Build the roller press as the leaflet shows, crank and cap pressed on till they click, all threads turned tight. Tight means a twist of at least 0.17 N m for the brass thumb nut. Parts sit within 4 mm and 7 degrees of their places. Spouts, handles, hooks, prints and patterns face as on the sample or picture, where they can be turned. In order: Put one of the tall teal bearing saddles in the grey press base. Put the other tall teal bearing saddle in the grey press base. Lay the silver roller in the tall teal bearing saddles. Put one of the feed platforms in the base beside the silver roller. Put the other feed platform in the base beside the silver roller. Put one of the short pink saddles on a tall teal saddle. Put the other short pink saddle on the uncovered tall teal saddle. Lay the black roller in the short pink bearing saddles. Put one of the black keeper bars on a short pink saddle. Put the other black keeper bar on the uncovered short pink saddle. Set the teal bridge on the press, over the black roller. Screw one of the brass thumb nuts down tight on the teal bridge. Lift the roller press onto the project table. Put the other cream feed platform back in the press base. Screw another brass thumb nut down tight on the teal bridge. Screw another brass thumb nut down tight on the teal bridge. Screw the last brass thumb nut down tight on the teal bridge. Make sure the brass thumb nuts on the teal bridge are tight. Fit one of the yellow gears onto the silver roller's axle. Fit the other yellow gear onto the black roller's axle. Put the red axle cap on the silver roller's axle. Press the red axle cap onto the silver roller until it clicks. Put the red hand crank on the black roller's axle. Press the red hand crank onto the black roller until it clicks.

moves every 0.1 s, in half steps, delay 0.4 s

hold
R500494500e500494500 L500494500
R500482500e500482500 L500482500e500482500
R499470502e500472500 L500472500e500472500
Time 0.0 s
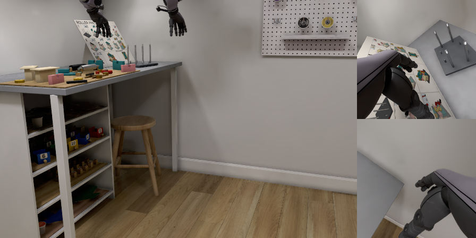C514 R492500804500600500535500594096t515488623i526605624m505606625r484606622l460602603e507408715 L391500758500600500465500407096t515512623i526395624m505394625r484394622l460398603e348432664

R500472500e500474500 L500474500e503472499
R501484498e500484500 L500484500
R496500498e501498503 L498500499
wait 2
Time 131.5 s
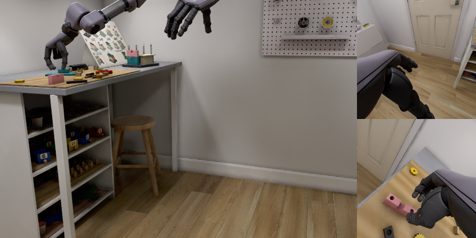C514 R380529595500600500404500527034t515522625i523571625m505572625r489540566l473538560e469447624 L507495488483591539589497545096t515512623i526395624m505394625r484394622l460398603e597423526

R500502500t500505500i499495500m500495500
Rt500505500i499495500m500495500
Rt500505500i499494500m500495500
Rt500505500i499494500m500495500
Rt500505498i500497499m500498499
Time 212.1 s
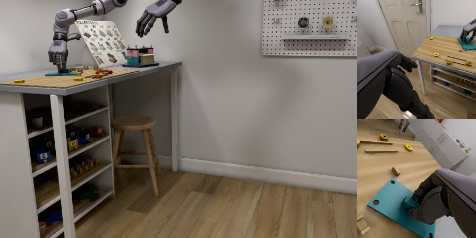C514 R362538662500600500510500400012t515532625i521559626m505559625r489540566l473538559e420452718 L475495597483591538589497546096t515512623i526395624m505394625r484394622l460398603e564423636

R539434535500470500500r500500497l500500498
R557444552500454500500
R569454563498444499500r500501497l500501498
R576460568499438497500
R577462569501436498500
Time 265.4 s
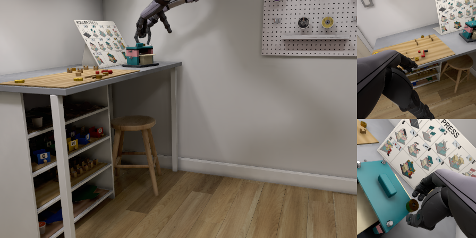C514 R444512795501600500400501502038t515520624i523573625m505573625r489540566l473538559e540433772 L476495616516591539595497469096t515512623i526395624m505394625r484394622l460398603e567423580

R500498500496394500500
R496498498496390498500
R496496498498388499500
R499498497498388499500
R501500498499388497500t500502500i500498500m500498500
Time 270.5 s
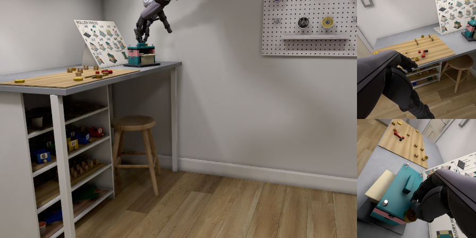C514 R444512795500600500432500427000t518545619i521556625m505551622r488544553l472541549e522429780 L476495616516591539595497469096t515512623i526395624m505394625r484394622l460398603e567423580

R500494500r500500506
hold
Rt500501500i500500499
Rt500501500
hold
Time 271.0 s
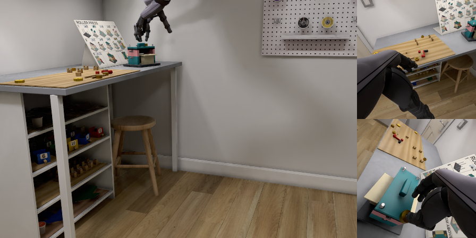C514 R444507795500600500432500427036t515521624i523573626m505572625r489541562l473537558e524425783 L476495616516591539595497469096t515512623i526395624m505394625r484394622l460398603e567423580

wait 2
R511500514
R519500525
R514504520
R505510507
R500516500
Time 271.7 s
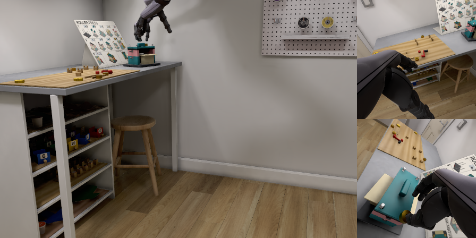C514 R444507795500600500432500427038t515520624i523574625m505574625r489541566l473537559e524425783 L476495616516591539595497469096t515512623i526395624m505394625r484394622l460398603e567423580

R500520500500492500500
R498518499500456500500
R498512499500418500500
R498504499500398500500
R500502500501396498500t500501500m500498500
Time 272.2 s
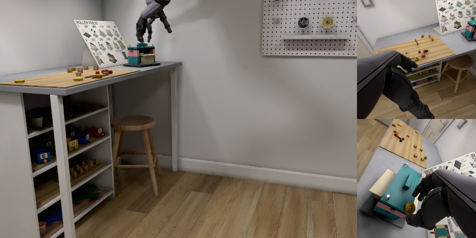C514 R447509799500600500433500426038t515520624i523574625m505574625r489541566l473537559e524425784 L476495616516591539595497469096t515512623i526395624m505394625r484394622l460398603e567423580

R500506500501392498500t500504500i500497500m500495500
R497508496501402498500t500504500m500495500
R497504496499436497500t500504500i500497500m500495500
R500500500502476496500t500504500i500497500m500495500
Ri500497500m500495500
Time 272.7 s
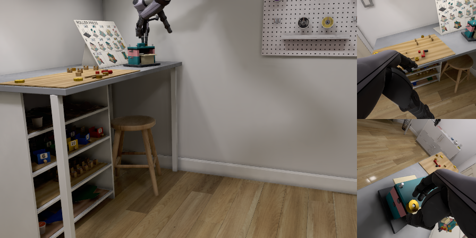C514 R447512799499600500504500400037t515521624i523574625m505572625r489541566l473537559e500431776 L476495616515591539595497469096t515512623i526395624m505394625r484394622l460398603e567423580

Rt500504500i500497500m500495500
R499500497500500500500t500504500i500497501m500495500
Rt500499500i500497501m500495500
Ri500496500m500500499
Ri499494500
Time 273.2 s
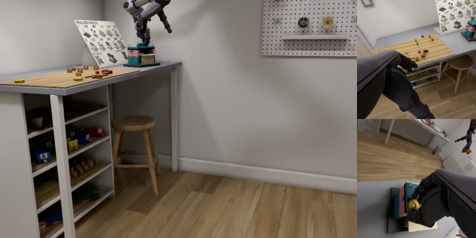C514 R447513799500600500541500409025t515526624i522568625m505564625r489541566l473537559e483430769 L476495616516591539595497469096t515512623i526395624m505394625r484394622l460398603e567423580

Ri499494500m500501500
Rt500508498i500497499m500497499
R501502503t502521494i499491496m500490496r500500497l500501498
Rt503533488i499485494m500485493l500500497
R501500503t503527491i499486495m500488495r500500497
Rr500500497l500500498
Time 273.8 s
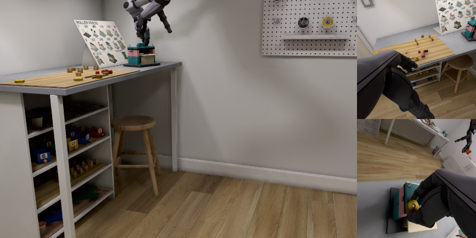C514 R447513798500600500541500409022t515525624i522563626m505562625r489541566l473537559e484431769 L476495616516591539595497469096t515512623i526395624m505394625r484394622l460398603e567423580

Rl500500498
Rr500500497l500500498
R502500501500508500500
R500500500500524500500r500501497l500501498
R500500500500534500500
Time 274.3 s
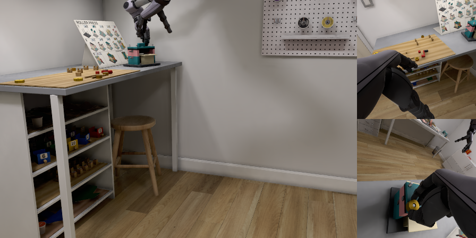C514 R447513799500600500541500409018t515529624i522563625m505561625r489541561l473538556e483430769 L476495616516591539595497469096t515512623i526395624m505394625r484394622l460398603e567423580

R500500500500538500500t505529488i499484494m500486493r500501498l500501498
R500500500500538500500t507533486i499483493m500483492r500501498
R502500501500538500500t509536484i498481493m500482491l500501499
R502500501500538500500r500501499l500501499
R502500501500538500500t511536484l500501499
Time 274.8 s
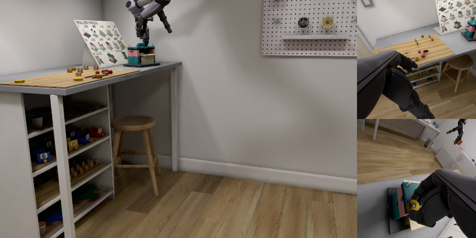C514 R447513799500600500525500403018t512529624i522563625m505561625r488542558l473538553e487431771 L476495616516591539595497469096t515512623i526395624m505394625r484394622l460398603e567423580

R502500501500532500500t512535484i498481492
R502500501499522502500
R500500500499516502500t514535484
R499500502500514500500
R500500500500514500500t509533485i498475490m500493497
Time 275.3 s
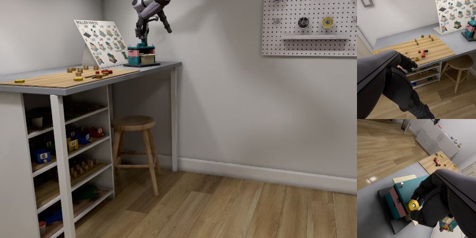C514 R447513799501600500491500400016t509530623i522562625m505559625r488543556l472540551e498431775 L476495616516591539595497469096t515512623i526395624m505394625r484394622l460398603e567423580

R501500498500514500500t507527489i498474491m500499502
R504502500500518500500t500516492i499484494m500497501
R500500500502528501500t500517491i499482493m500497499
R500500500502528501500t497487507i500501501m500509507r500497510l501498509
Rt498489507i500498501m500509507
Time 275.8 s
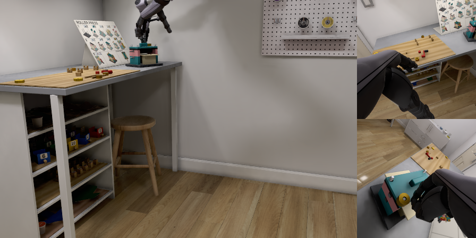C514 R446513799501600500477500403000t519550617i521557623m505543617r488543556l472540551e503431777 L476495616516591539595497469096t515512623i526395624m505394625r484394622l460398603e567423580

Rt498492505i500497500
Rt498498502i500495500
Ri500495500m500501501r500500501
R500498500t500504498i500497499m500498499
R498490499t500506498i500497498m500497499r500500497l500500497
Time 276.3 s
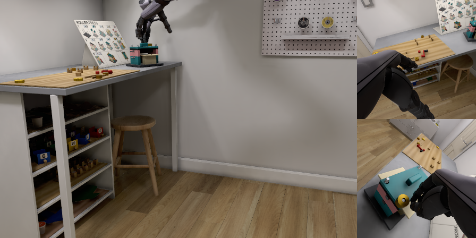C514 R447513799500600500460500408000t517543623i521557625m505548624r489540565l473538559e511430779 L476495616516591539595497469096t515512623i526395624m505394625r484394622l460398603e567423580

R500484500t500503499i500499499m500499500
R499480502t499495501i500505501m500507501r500500499l500500499
R500478500t499484501i501514501m500518501r500500502l500500502
R500478500t500479501i502517500m500523501r500500503
R502484501t500483500i501514500m500516500
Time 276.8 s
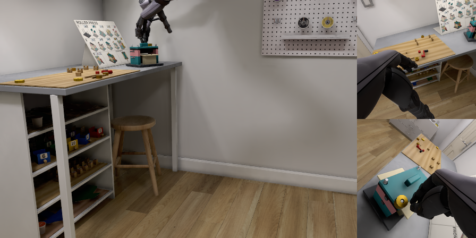C514 R447512798500600500460500408000t516543624i521554625m505549625r489540564l473538558e512430779 L476495616516591539595497469096t515512623i526395624m505394625r484394622l460398603e567423580

R500492500
Ri500503500
hold
hold
hold
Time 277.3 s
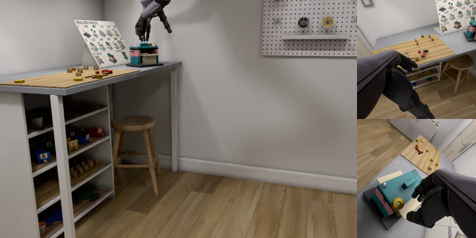C514 R447507799500600501461501408035t515522625i523572626m505572626r489540566l473538559e515427782 L476495617516591539595497469096t515512623i526395624m505394625r484394622l460398603e567423580

R524500492
R547502485497500501500
R540506491
R511510496
R498516499
R500520500500494500500
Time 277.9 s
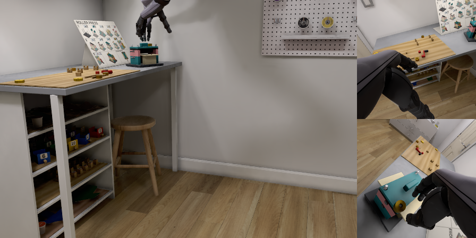C514 R450507797500600500461500408038t515520624i523573626m505573625r489540566l473538559e517426783 L476495616516591539595497469096t515512623i526395624m505394625r484394622l460398603e567423580

R499518502502454501500
R498514499502412501500t500503500i500497500m500498500
R496510498500392500500t500506500i499494500m500495500
R501510498501394498500i499494500m500495500
R499506497501432498500t500505500i499494500m500495500
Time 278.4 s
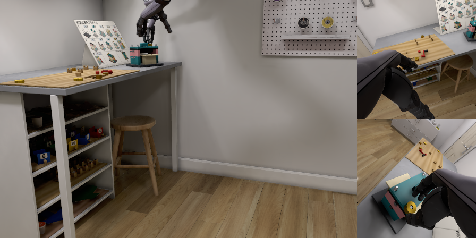C514 R454510797500600500466499406038t515520624i523573626m505573625r489540566l473538559e520426783 L476495617516591539595497469096t515512623i526395624m505394625r484394622l460398603e567423580

Rt500504500i499493500m500495500
R502498501502496496500t500499500i499493500m500495500
R500500500t500499500i500498500m500495500
Ri500499499m500494500
R499500502500500500500m500494500
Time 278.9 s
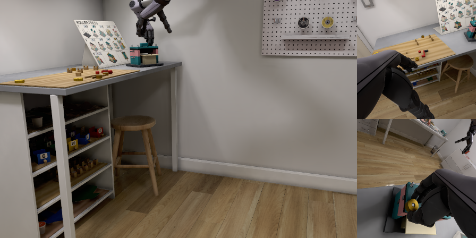C514 R453513796499600499541500409025t515526625i522566626m505567625r489540566l473538559e497434771 L476495616515591539595497469096t515512623i526395624m505394625r484394622l460398603e567423580

Rm500497500
Rt502515496i499490497m500494496r500500499l500500499
R499498502500502500500t502521494i499488496m500492495r500500497l500500497
R501498503502514501500t502521494i499487496m500491495
R500498504502530501500t503524492i499486495m500490495r500500497l500500498
R500498504500536500500t505527490i499484494m500488494r500500497l500500498
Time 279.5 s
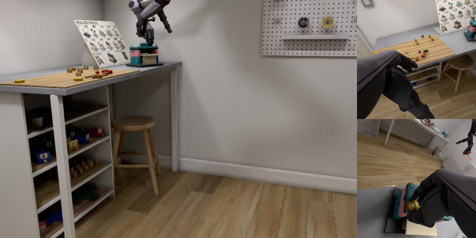C514 R453513796500600499541499409021t515525625i522564626m505560626r489540566l473538559e496434771 L476495616516591539595497469096t515512623i526395624m505394625r484394622l460398603e567423580

R500498504500538500500t507531488i499482494m500486493r500500497l500500498
R501498503502538501500t508534486i498480493m500483492r500500497l500500498
R501496503502538501500t509537484i498478492m500482491r500501497l500501498
R501498503500528500500i498478491r500501497l500501498
R503498504500520500500l500501498
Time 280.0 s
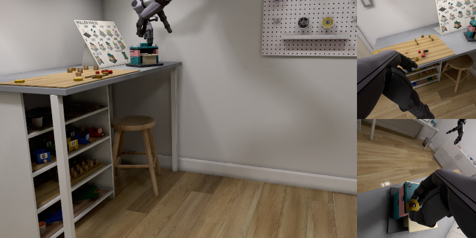C514 R453513797500600500522500402018t512528624i522563625m505560625r489540561l473538555e500433773 L476495616516591539595497469096t515512623i526395624m505394625r484394622l460398603e567423580

R501498503499514502500t510536483m500485492r500501498l500501498
R501498503500514500500
R501498503500514500500
R501498503500512500500
R502498501500512500500t512536483i498477490m500486492r500501500l500501499
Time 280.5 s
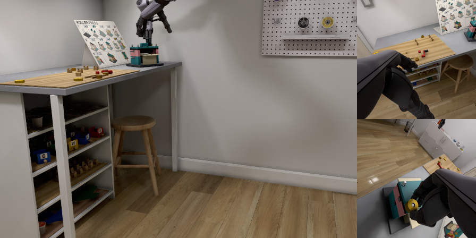C514 R453513797500600500496500400015t511529624i522562626m505557624r488541557l473539552e508432777 L476495616516591539595497469096t515512623i526395624m505394625r484394622l460398603e567423580

R500498500502514501500
R500498500502514501500
R502498501500514500500t512535483m500491495
R505500503501512498500t503524488i498481493m500494498
R502500501500514500500t501517492m500495499
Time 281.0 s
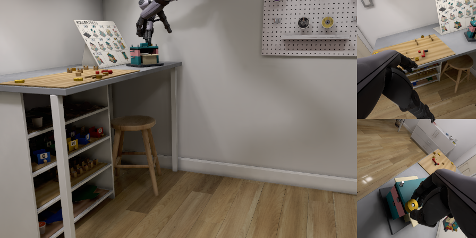C514 R453513797500600500485500401014t510530623i522562626m505557624r488542556l472540551e511431778 L476495616516591539595497469096t515512623i526395624m505394625r484394622l460398603e567423580

R498500499499522502500t497485507i500504501m500511507r500497510l501497509
R500500500500518500500t498488507i500500501m500508507
Rt498493506i500497501m500505506
Rt499499502m500500502
Rt500504500i500495500m500499500
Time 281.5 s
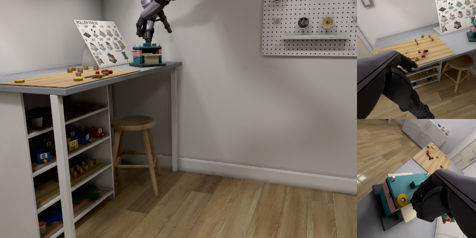C514 R453513797500600500472500404000t517549618i521555625m505544619r488543556l472540551e515429780 L476495616516591539595497469096t515512623i526395624m505394625r484394622l460398603e567423580

Rt502517493i499491496m500492495r500500499l500500499
R501496498t504530485i499484492m500486491r500500497l500500497
R501488498t504531484i499484492m500486492
R501482498t503521489i499490495m500493495l500500499
R500478500t501499498i501506500m500509501r500500501l500500501
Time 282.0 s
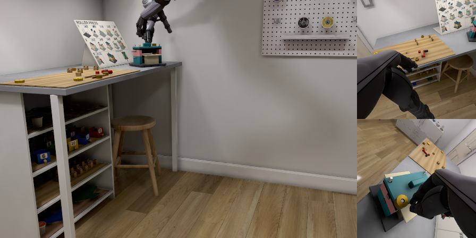C514 R453513797500600500466500406000t515541624i521553626m505550625r489540566l473537559e517429780 L476495616516591539595497469096t515512623i526395624m505394625r484394622l460398603e567423580

R500480500t500478501i501516501m500519502r500500503l500500503
R500482500t499473502i502519501m500522502
R500488500t499478502i501516501m500518502
Rm500509500
Ri500502499
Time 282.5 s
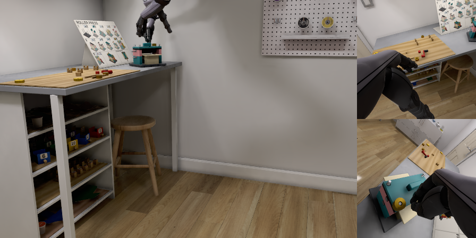C514 R454509797500600500466500406000t515545622i521556625m505553624r489540564l473537557e520426782 L476495616516591539595497469096t515512623i526395624m505394625r484394622l460398603e567423580

hold
hold
Rt501501500
hold
hold
R527500495i500499500
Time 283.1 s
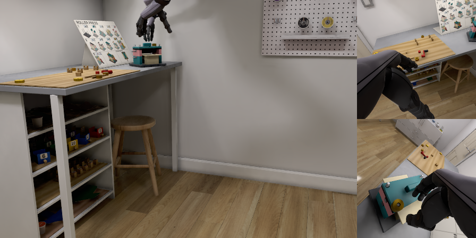C514 R454507797500600500466500406039t515520624i523574625m505574625r489540566l473538559e521425784 L476495616516591539595497469096t515512623i526395624m505394625r484394622l460398603e567423580

R548500493
R540504495
R512510499
R498516499
R500520500500494500500
R500518500500458500500
R499514502500418500500t500501500i500499500m500498500
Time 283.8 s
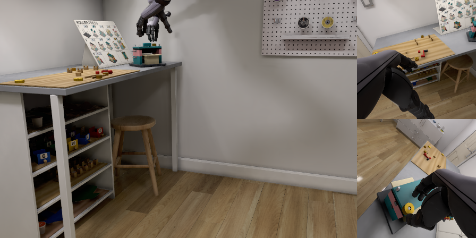C514 R460507796500600500466500406038t515520624i523573625m505574625r489540566l473538559e528421786 L476495617516591539595497469096t515512623i526395624m505394625r484394622l460398603e567423580

R496510498500400500500t500504500i500496500m500495500
R499510497501404498500i500496500m500495500
R499506497501438498500t500504500i500496500m500495500
R498502499501476498500t500503500i500496500m500495500
R501500503501494498500t500503500i500496500m500495500
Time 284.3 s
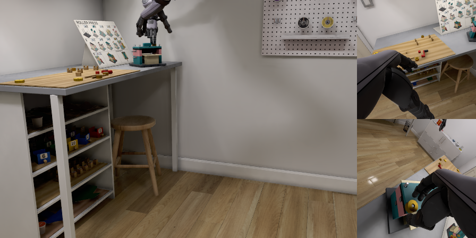C514 R460512796499600500505500400037t515521624i523572625m505573625r489540566l473538559e518429781 L476495616515591539595497469096t515512623i526395624m505394625r484394622l460398603e567423580

Rt500503500i500495500m500495500
Rt500504500i500495500m500495500
Rt500499500i500501500m500495500
Ri500501500m500497500
Rt501514496i499492497m500494497r500500499l500500499
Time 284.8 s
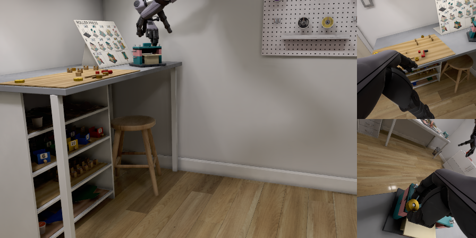C514 R460513796500600500541500409024t515526624i522566625m505564625r489540566l473538559e506434773 L476495616516591539595497469096t515512623i526395624m505394625r484394622l460398603e567423580

R501500503500504500500t502524493i499487496m500490495r500500497l500500497
R501500503501516498500t502520494i499489497m500492495
R501500503501528498500t503522493i499487496m500490495r500500497l500500497
R501500503500536500500t504526491i499485495m500488494r500500497l500500498
R501500503500538500500t506529489i499483495m500486494r500500497l500500498
R501500503500538500500t508532486i499482493m500485492r500500497l500500498
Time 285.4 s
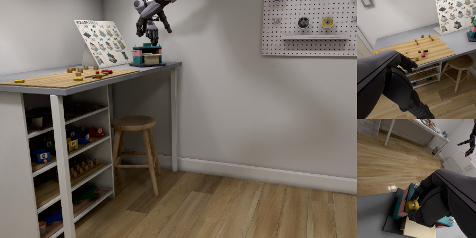C514 R460513796500600500539500408018t514529624i522564625m505560625r489540564l473538557e506434773 L476495616516591539595497469096t515512623i526395624m505394625r484394622l460398603e567423580

R499500502502536501500t510536484i498481493m500483491r500501497l500501498
R499500502502530501500t512535484m500482491r500501497l500501498
R499500502499520502500l500501498
R504500502500514500500t512534484i498475490m500489495r500501498
R505500503501512498500t503520491i498481493m500496500l500501499
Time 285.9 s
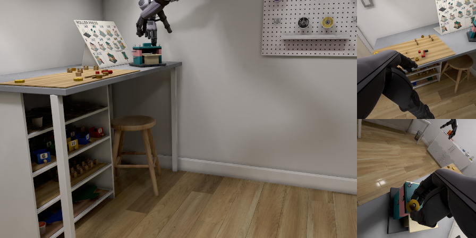C514 R460513796501600500508500400017t509530623i522563625m505560625r489540559l473538554e512432777 L476495616516591539595497469096t515512623i526395624m505394625r484394622l460398603e567423580

R502500501500514500500t501515493i499483494m500496500r500502499l500501499
R498500499499514502500t497483508i500503501m500511507r500498510l500499508
R501500498499516502500t498487508i500500501m500508507
Rt498491506i500497500m500506505r500499508
Rt498499502i500496500m500501502l500500502
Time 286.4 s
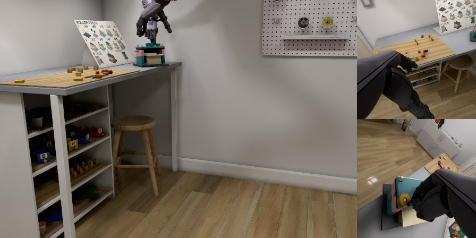C514 R460513796501600500492500400000t517551617i521557624m505544618r488542556l472539551e517429780 L476495616516591539595497469096t515512623i526395624m505394625r484394622l460398603e567423580

Rt500503500i500495500
R500498500i500496500
R500490500t501511496i500496498m500494497r500500499l500500499
R498484499t501514494i500495497m500493496
R498480499t501503498i500503499m500503499
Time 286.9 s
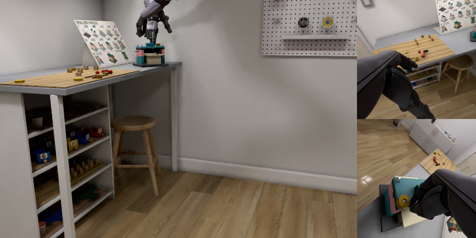C514 R460513796500600500483500401000t515541624i521555625m505551625r489540566l473538560e520428781 L476495616516591539595497469096t515512623i526395624m505394625r484394622l460398603e567423580

R500478500t500485501i501513501m500515501
R502480501t500477501i502518501m500519501r500500501l500500501
R500484500t500479501i501516501m500518501
hold
Rm500505500
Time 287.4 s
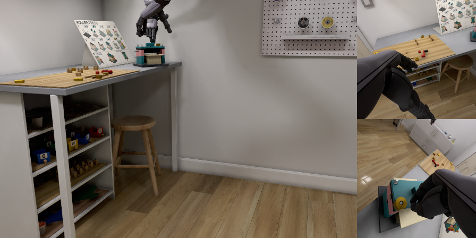C514 R460509796500600500483500401000t515544623i521555625m505552624r489540565l473538559e521426783 L476495616516591539595497469096t515512623i526395624m505394625r484394622l460398603e567423580

hold
hold
hold
R524500501
R545500500
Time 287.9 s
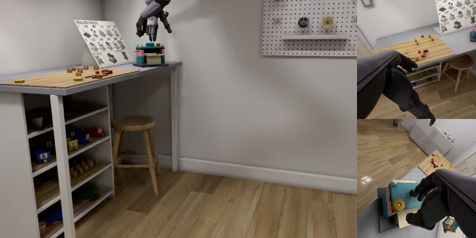C514 R460507796500600500483500401038t515521624i523573626m505573625r489540566l473538560e523424785 L476495616516591539595497469096t515512623i526395624m505394625r484394622l460398603e567423580

R538504501
R512510499
R498516499
R500520500502496501500
R502518501503468499500
R500514500501436498500t500502500i500497500m500498500
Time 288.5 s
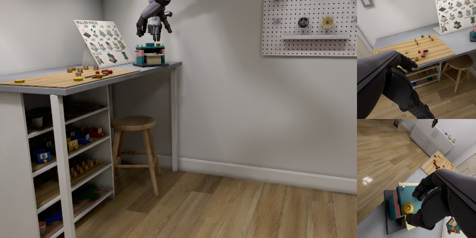C514 R467507796500600500483500401038t515520624i523574626m505573625r489540566l473538560e528420787 L477495617516591539595497469096t515512623i526395624m505394625r484394622l460398603e567423580

R496510498500424500500t500506500i499493500m500495500
R498510499500426500500m500495500
R500508500501452498500i499493499m500495500
Rt500504500i499493499m500495500
R501500503501496498500m500495500
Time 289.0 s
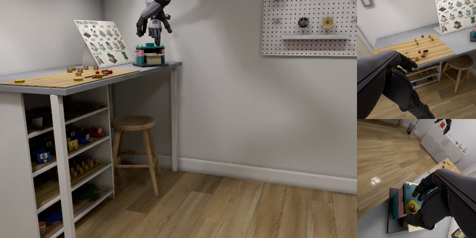C514 R467511796500600500506500400037t515521624i523573626m505573625r489540566l473538560e522427781 L476495616516591539595497469096t515512623i526395624m505394625r484394622l460398603e567423580

Rt500499500i500500499m500495500
Ri500500499m500495500
Rm500494500
R500498500t501515497i499493499m500494497r500500499l500500499
Rt502529490i499486496m500488493r500500497l500500497
